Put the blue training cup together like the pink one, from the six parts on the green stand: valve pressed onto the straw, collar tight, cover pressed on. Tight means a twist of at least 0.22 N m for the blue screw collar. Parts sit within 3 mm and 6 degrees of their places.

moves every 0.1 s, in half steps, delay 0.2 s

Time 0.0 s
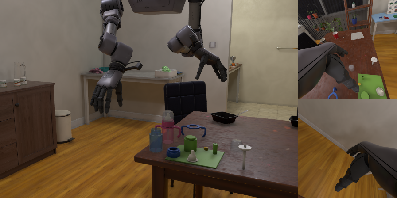C511 R467561515500600500458500409096t515488623i526605624m505606625r484606622l460602603e457463601 L568539560496593462400495497096t515512623i526395624m505394625r484394622l460398603e562508655

hold
B498503498
B495511492
B490523483
B484535475
B479545468
B477552463
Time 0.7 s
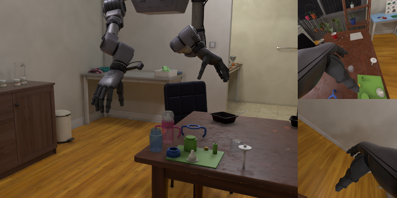C511 R469561517500600500454500411096t515488623i526605624m505606625r484606622l460602603e464463603 L572539557495593463400495501096t515512623i526395624m505394625r484394622l460398603e570508653

B475558459
B474560457
B473561456
B474559457
B476554461
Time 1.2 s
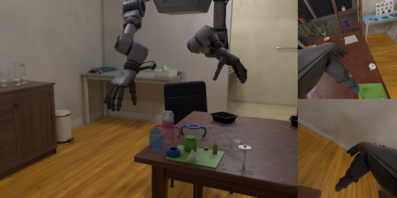C511 R481561523500600500442500419096t515488623i526605624m505606625r484606622l460602603e488463609 L588539548490593464401495516096t515512623i526395624m505394625r484394622l460398603e601508642

B479548466
B483539472
B487529479
B492516488
hold
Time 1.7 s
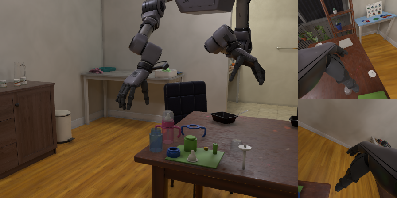C511 R491561527500600500432500426096t515488623i526605624m505606625r484606622l460602603e507463611 L600539538485593465404495528096t515512623i526395624m505394625r484394622l460398603e623508631

hold
hold
hold
hold
hold
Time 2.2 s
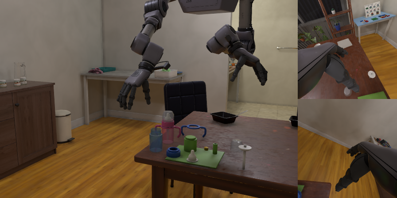C511 R491561527500600500432500427096t515488623i526605624m505606625r484606622l460602603e508463611 L600539538485593465404495528096t515512623i526395624m505394625r484394622l460398603e624508630

hold
R497500496497500501500
R494500490490500502500
R488500483483500503500
R486498475475500505500
R485496468466498505500
R486494464458494504500
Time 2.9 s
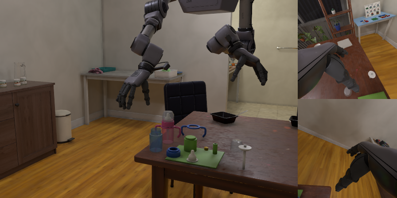C511 R489561524498600491432493427096t515488623i526605624m505606625r484606622l460602603e509465613 L600539538485593465404495528096t515512623i526395624m505394625r484394622l460398603e624508630

R493490465453490499500
R503486468450484498500
R510484476450478493500
R510480489452472489500e506552537
R496468503452470485500e503552544
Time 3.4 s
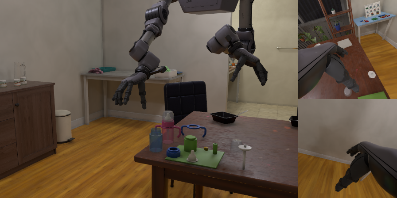C511 R488558514501589454439464430096t515488623i526605624m505606625r484606622l460602603e510475619 L600539538485593465404495528096t515512623i526395624m505394625r484394622l460398603e624508630

R471450517453468483500e494556553
R439432537457470483500e481556562
R424420554464470487500e474550565
R430422570474468489500e474542565
R442430585485466490500e473540567
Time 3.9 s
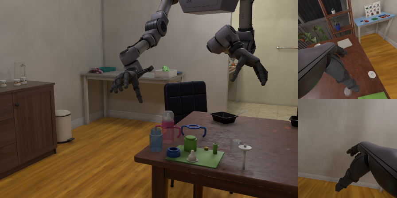C511 R481545517527562427452443434096t515488623i526605624m505606625r484606622l460602603e507488632 L600539538485593466404495528096t515512623i526395624m505394625r484394622l460398603e625508630

R457442592496466494500
R467450598504466496500
R478462598512468495500
R485472598517472497500
R488478592521476499500
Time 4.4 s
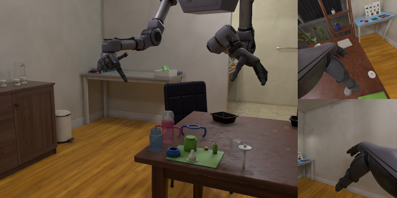C511 R470529540552556436470442425096t515488623i526605624m505606625r484606622l460602603e502497649 L600539538485593466404495528096t515512623i526395624m505394625r484394622l460398603e625508630

R490482582522480500500
R495486569521484499500
R498490555518488500500
R498492539513492500500
R497494523509494500500
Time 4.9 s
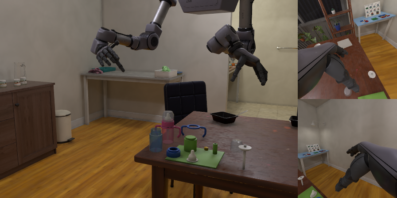C511 R469525563563566458484458411096t515488623i526605624m505606625r484606622l460602603e499501660 L600539538485593466404495528096t515512623i526395624m505394625r484394622l460398603e625508630

hold
R500498500
hold
hold
hold
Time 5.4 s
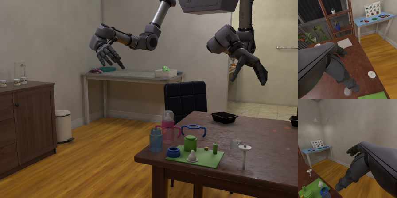C511 R468524567564568464487463408096t515488623i526605624m505606625r484606622l460602603e498501662 L600539538485593465404495528096t515512623i526395624m505394625r484394622l460398603e625508630

Lr501507501l500501500
Lr503533498l504518506
Lr505561474l510548499
Lr504554453l512561473
Lr502530450l508542454
Lr500507473l503516459
hold
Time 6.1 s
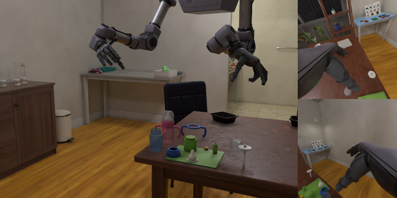C511 R468524567564568464487463408096t515488623i526605624m505606625r484606622l460602603e498501662 L600539538485593465404495528096t515512623i526395624m505394625r489458587l472457591e624508630

Lr500500495l500500494
hold
L501498498499502497500
L505496494496502494500
L510496489492504489500
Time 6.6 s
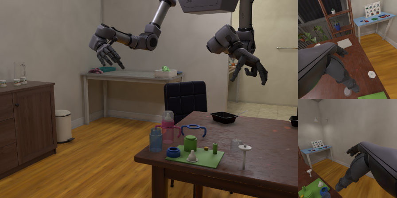C511 R468524567564568464487463408096t515488623i526605624m505606625r484606622l460602603e498501662 L600539538485593465404495528096t515512623i526395624m505394625r489460566l473463560e624508630

L512494486489508486500
L512490484486512479500
L512484479483514476500
L512482477481518471500
L508480475479522465500
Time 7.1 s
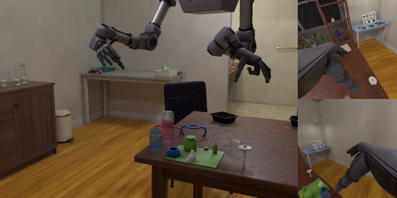C511 R468524567564568464487463408096t515488623i526605624m505606625r484606622l460602603e498501662 L603537534495591458407511535096t515512623i526395624m505394625r489460566l473463560e626508631

L499478475477528460500
L486476473477536455500
L470476474477546451500
L448478474477556448500
L424482478481566448500
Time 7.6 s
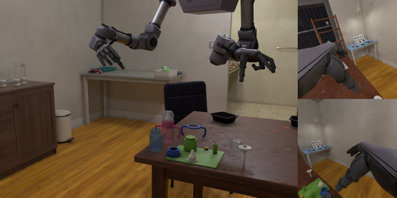C511 R468524567564568464487463408096t515488623i526605624m505606625r484606622l460602603e498501662 L603530527512580441428548551096t515512623i526395624m505394625r489460566l473463560e630507632

L405488484487572454500
L394492492492574458500
L387492502494574463500
L388492514496574467500
L387494529496576467500
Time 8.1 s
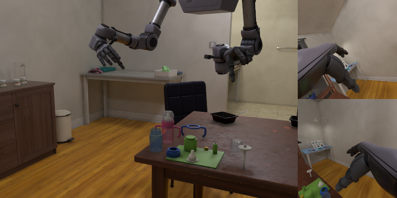C511 R469524567564568464487463408096t515488623i526605624m505606625r484606622l460602603e498501662 L580526522503567426493574566096t515512623i526395624m505394625r489460566l473463560e635506632

L395496542494576468500
L401498556490576466500
L411504567490576466500
L421510579489578463500
L432514587487578462500
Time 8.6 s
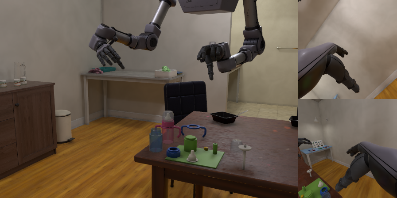C511 R469524567564568464487463408096t515488623i526605624m505606625r484606622l460602603e498501662 L552526533475566429557569544096t515512623i526395624m505394625r489460566l473463560e638505630

L448518592486578464500
L463520598487576467500
L478524598486574469500
L492526597488572470500
L506526592489570472500
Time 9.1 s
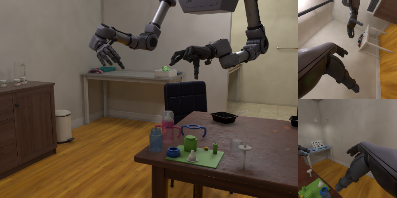C511 R468524567564568464487463408096t515488623i526605624m505606625r484606622l460602603e498501662 L537531557455570444588545485096t515512623i526395624m505394625r489460566l473463560e641505628

L516526588491568473500
L525526584492564476500
L532524574493560479500
L539520566495556479500
L542516559496552480500
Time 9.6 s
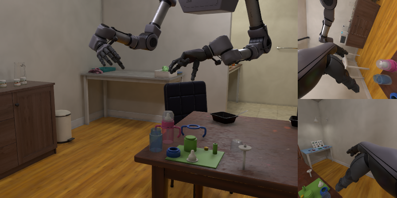C511 R468524567564568464487463408096t515488623i526605624m505606625r484606622l460602603e498501662 L540539581447577466571520433096t515512623i526395624m505394625r489460566l473463560e644504626

L541514552497546483500
L540512545499542484500
L539506535502536487500
L533504528501530489500
L529502523500526491500
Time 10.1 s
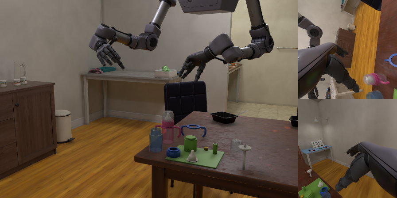C511 R468524567564568464487463408096t515488623i526605624m505606625r484606622l460602603e498501662 L551544596449585485539507408096t515512623i526395624m505394625r489460566l473463560e646504624

L522502518501520494500
L517500511503514495500
L510500507502508496500
hold
hold
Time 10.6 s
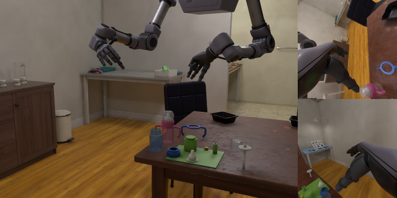C511 R468524567564568464487463408096t515488623i526605624m505606625r484606622l460602603e498501662 L558545601453588495522506403096t515512623i526395624m505394625r489460566l473463560e646504623

L500500500
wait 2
R500506500e500506500 L500506500e501506498
R500518500e500518500 L500518500e501518498
R500530500e500532500 L500530500e501532498
R500542500e500542500 L500540500e500540500
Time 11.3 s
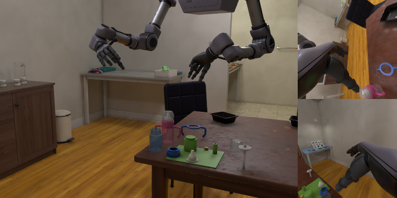C511 R468526567564568464487463408096t515488623i526605624m505606625r484606622l460602603e498502662 L558546601453588495522506403096t515512623i526395624m505394625r489460566l473463560e646505623

R500552500e500544500 L500552500e499544502
R500554500e500544500 L500556500e499544502
R500548500e500544500 L500548500e500542500
R500544500e502544501 L500542500e500544500
R500542500e502544501 L500540500e500542500
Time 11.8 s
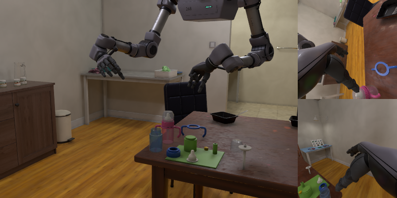C511 R468539567564568464487463408096t515488623i526605624m505606625r484606622l460602603e498514662 L558559601453588495522506403096t515512623i526395624m505394625r489460566l473463560e646517624

R500542500e502544501 L500542500e500544500
R500542500e500544500 L500542500e500544500
R500544500e500544500 L500544500e500544500
R500546500e500544500 L500546500e500544500
R500544500e500544500 L500544500e500544500
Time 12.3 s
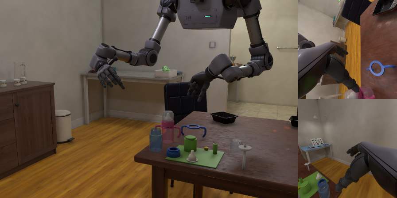C511 R468550567564568464487463408096t515488623i526605624m505606625r484606622l460602603e498525662 L558570601453588495522506403096t515512623i526395624m505394625r489460566l473463560e646528624

R500540500e500544500 L500542500e500544500
R500542500e500544500 L500542500e500544500
R500536500e501544503 L500536500e501542498
R500526500e501538503 L500526500e501538498
R500512500
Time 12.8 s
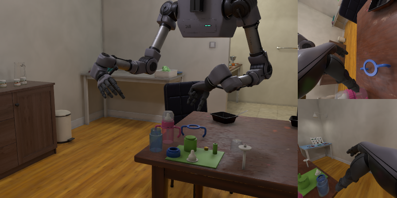C511 R469561567564568464487463408096t515488623i526605624m505606625r484606622l460602603e498537662 L558581601453588495522506403096t515512623i526395624m505394625r489460566l473463560e646540624

hold
hold
hold
R500500500 L500502500
L500504500t500499500i500501500m500501500
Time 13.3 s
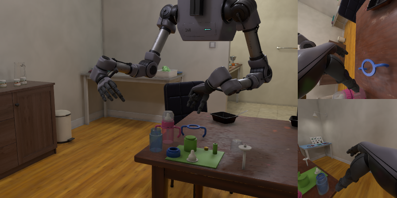C511 R469562567564568464487463408096t515488623i526605624m505606625r484606622l460602603e498539662 L558583601453588495522506403096t515512623i526395624m505394625r489460566l473463560e646542623

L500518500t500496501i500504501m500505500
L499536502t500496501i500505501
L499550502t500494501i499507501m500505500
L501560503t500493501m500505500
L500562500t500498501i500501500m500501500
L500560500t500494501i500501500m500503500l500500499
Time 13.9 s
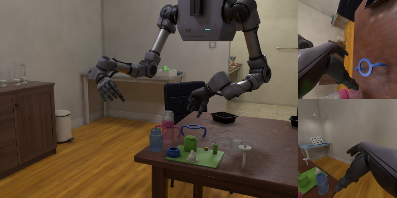C511 R468562567564568464487463408096t515488623i526605624m505606625r484606622l460602603e498539662 L558591602453588495522506403090t515506624i525402626m505399625r489460566l473463560e644542625

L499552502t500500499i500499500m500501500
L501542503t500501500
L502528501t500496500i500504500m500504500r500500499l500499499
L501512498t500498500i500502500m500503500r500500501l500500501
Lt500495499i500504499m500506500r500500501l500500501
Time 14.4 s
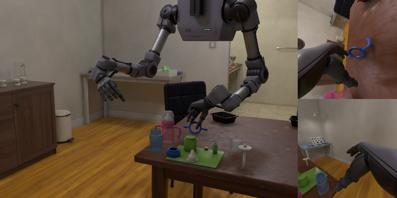C511 R468562567564568464487463408096t515488623i526605624m505606625r484606622l460602603e498539662 L558605602453588495522506403087t515504625i525402626m505402625r489460566l473463559e642543626

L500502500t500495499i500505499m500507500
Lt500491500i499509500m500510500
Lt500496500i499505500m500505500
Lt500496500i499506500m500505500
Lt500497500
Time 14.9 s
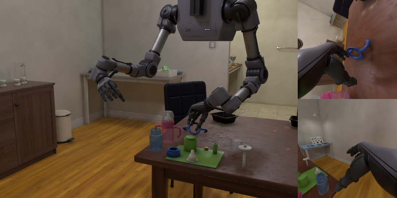C511 R469562567564568464487463408096t515488623i526605624m505606625r484606622l460602603e498539662 L558605602453588495522506403066t515494625i524412625m505413625r489460567l473463560e642543625

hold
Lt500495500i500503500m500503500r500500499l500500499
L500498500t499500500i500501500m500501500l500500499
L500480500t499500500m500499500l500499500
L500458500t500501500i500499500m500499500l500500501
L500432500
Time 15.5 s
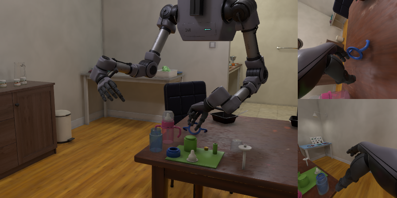C511 R468562567564568464487463408096t515488623i526605624m505606625r484606622l460602603e498539662 L558605602453588495522506403056t515489625i524418625m505418625r489460566l473463559e642543626

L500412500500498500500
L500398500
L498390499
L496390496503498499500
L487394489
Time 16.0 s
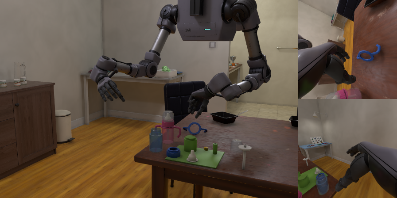C511 R469562567564568464487463408096t515488623i526605624m505606625r484606622l460602603e498539662 L558583602453588494523505403058t515490625i524417625m505417625r489460566l473463560e646542624

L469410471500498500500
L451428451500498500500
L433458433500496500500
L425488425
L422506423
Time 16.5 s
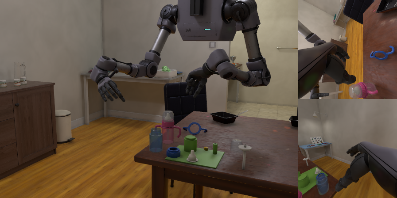C511 R468562567564568464487463408096t515488623i526605624m505606625r484606622l460602603e498539662 L550560595454589493525506403058t515490625i524417625m505417625r489460566l473463560e634547610

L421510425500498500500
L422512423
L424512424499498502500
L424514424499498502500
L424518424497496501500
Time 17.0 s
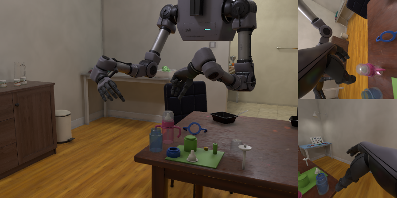C511 R468562567564568464487463408096t515488623i526605624m505606625r484606622l460602603e498539662 L530562574454589493526506404058t515490625i524417625m505417625r489460566l473463560e611548594

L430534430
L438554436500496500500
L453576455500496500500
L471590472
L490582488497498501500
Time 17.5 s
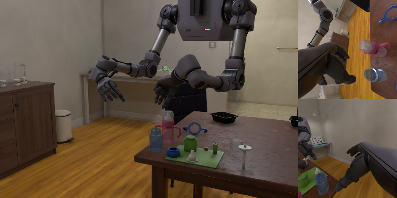C511 R468562567564568464487463408096t515488623i526605624m505606625r484606622l460602603e498539662 L511571556455589493528507404058t515490625i524417625m505417625r489460566l473463560e595543583

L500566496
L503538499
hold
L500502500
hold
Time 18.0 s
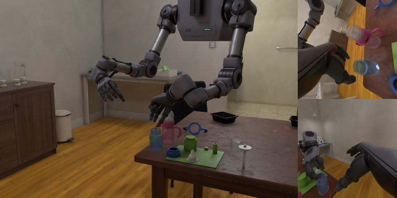C511 R469562567564568464487463408096t515488623i526605624m505606625r484606622l460602603e498539662 L509587554454589492529506405058t515490625i524417625m505417625r489460566l473463560e595543583

hold
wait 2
L503476504508494497500t500503500i500497500m500497500
L510452512516490495500t500507500i501493500m500493500
L530446530521486493500t500510500i501490500m500490500
L552454553527482491500t500510500i501491500m500490500
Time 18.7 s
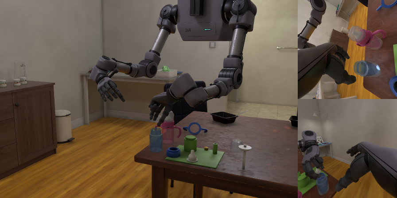C511 R468562567564568464487463408096t515488623i526605624m505606625r484606622l460602603e498539662 L510582555456590495533510406064t515492625i524414625m505414625r489460566l473463560e595543583

L568478570527482491500
L572498576524484492500
L573508578524484492500i500499500
L575510579524486492500
L574510577524486492500
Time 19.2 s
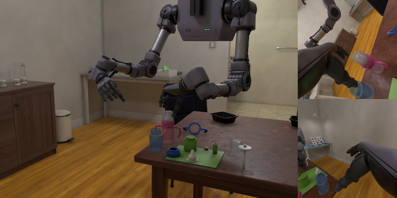C511 R468562567564568464487463408096t515488623i526605624m505606625r484606622l460602603e498539662 L527577572463593508549527417083t515502625i525405625m505404625r489460566l473463560e613548595

L575512578524484492500
L575512578524484492500
L575514578524486492500
L573526574524484492500
L566542566527482491500
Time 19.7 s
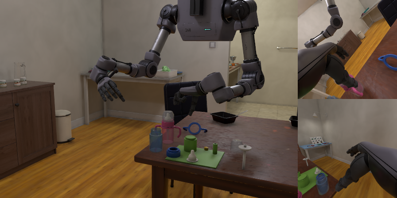C511 R469562567564568464487463408096t515488623i526605624m505606625r484606622l460602603e498539662 L547580593468592523562539432083t515503625i525404625m505404625r489460566l473463560e635547612

L552566553529482490500
L534580535527482491500
L516574517520486492500
L506558505513490495500
L500532500
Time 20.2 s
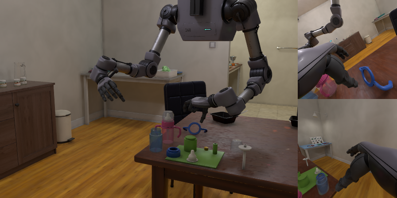C511 R468562567564568464487463408096t515488623i526605624m505606625r484606622l460602603e498539662 L559596606470587539574547452083t515503625i525404625m505404625r489460566l473463560e645543622

hold
hold
L500500500
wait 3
L505516509501500498500
L507532517
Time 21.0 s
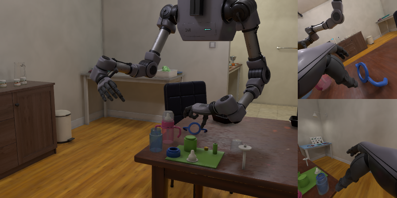C511 R469562567564568464487463408096t515488623i526605624m505606625r484606622l460602603e498539662 L559600606470586541576548455083t515503625i525404625m505404625r489460566l473463560e643543622

L507540521
L508538520
L507534517500502500500
L505530516i500502500m500502500
L502520510500500500500t500496500i499506500m500505500
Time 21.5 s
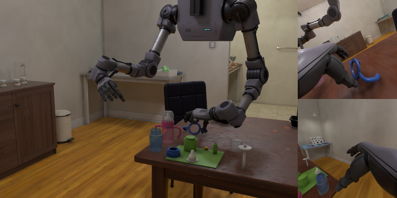C511 R469562567564568464487463408096t515488623i526605624m505606625r484606622l460602603e498539662 L561609611471586541576547455083t515503625i525404625m505404625r489460566l473463560e641544624

L502510505t500493500i499509500m500508500
Lt500490500i499510500m500510500
Lt500490500i499505500m500505500
Lt500497500i500504500m500505500
Lm500501500l500500499
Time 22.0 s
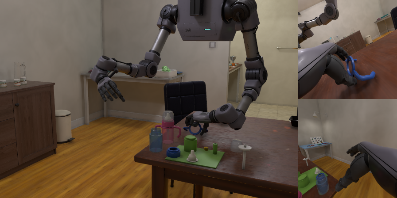C511 R468562567564568464487463408096t515488623i526605624m505606625r484606622l460602603e498539662 L561612612471586541576547455064t515494625i524415625m505414625r489460566l473463560e640544625

Lt500494500i500506500m500504499r500500499l500500498
Lt501486500i499508500m500506499r500500497l500500497
Lt501483499i499509500m500507499
Lt501483498i499512499m500507499r500500497l500500497
Li499514499r500500497
Lt502485499i499517499m500504500l500500498
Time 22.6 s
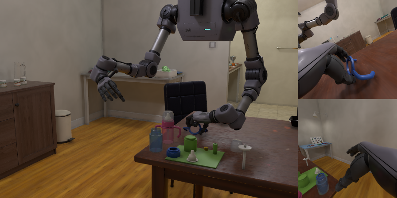C511 R468562567564568464487463408096t515488623i526605624m505606625r484606622l460602603e498539662 L561612612471586541576547455056t514490625i524414626m505423624r489460563l473462557e640544625

L500496500t502489499i499513499m500501500r500500497l500500498
L500478500498500499500t502493500i499511500m500498501r500499497l500499498
L502454501496500500500t502495500i499509500m500496501l500499498
L500428500489498504500t502496500i499508500m500496501
R500500500 L498410499484498505500t502496500r500499500l500499499
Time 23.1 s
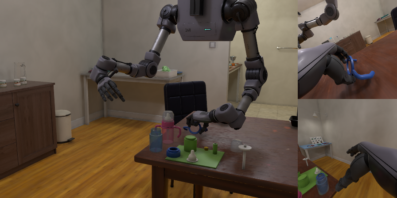C511 R468562567564568464487463408096t515488623i526605624m505606625r484606622l460602603e498539662 L561609612471587541576547455056t514491624i524415626m505425624r488459558l473462554e643543626

L488398492479498505500t501491500i499510499m500501500l500499500
L478400478477498506500t501486499i499512499m500503499r500499500l500499500
L461408461476496508500t501481499i499513499m500505499r500499499l500499499
L451422447476496508500t501482499m500503499
L441436435477498506500t502486499i499511499m500501500r500499498
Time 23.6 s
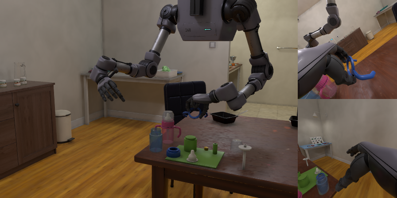C511 R468562567564568464487463408096t515488623i526605624m505606625r484606622l460602603e498539662 L558585609466591524575541448057t515492624i524416626m505424624r488458558l472461553e650539629

L434448430477498506500t502492500i499510500m500497501l500500499
L432454426479498507500t502494500i499509500m500496501
L435458428479496505500t501496500i499508500m500496501r500501501l500500501
L434456427479496505500t501495500r500501502
L432454426479498507500t501490500i499510499m500501500l500501502
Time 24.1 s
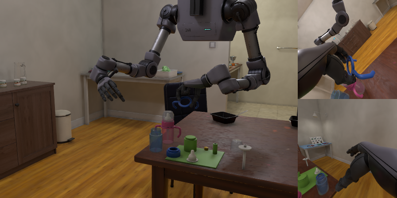C511 R468562567564568464487463408096t515488623i526605624m505606625r484606622l460602603e498539662 L542570590461592504574534442057t515492625i524415626m505423625r488457556l472460551e637546615

L432456426479498507500t501483499i499513499m500504499
L434458425478496505500t501481499i499513499m500505499r500500499l500500499
L435458428478496505500r500499499
L432464426474496507500t502485499i499512499m500501500
L434492430471496508500t502489499i499511499m500498500r500499499
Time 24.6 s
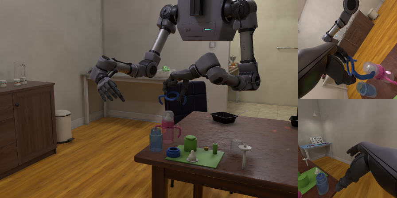C511 R469562567564568464487463408096t515488623i526605624m505606625r484606622l460602603e498539662 L524558570456589486574526438055t514491625i524415626m505426624r488458557l472461552e618549600

L442528438469496509500t502493499i499510499m500496500l500499499
L463568462470496507500t502495500i499509500m500496501
L483598485471496508500t502496500i499508500m500497501r500501501l500500501
L498612499474496507500i499507500m500498501r500502503l500501502
L503610504478496505500t501492500i499508499l500501503
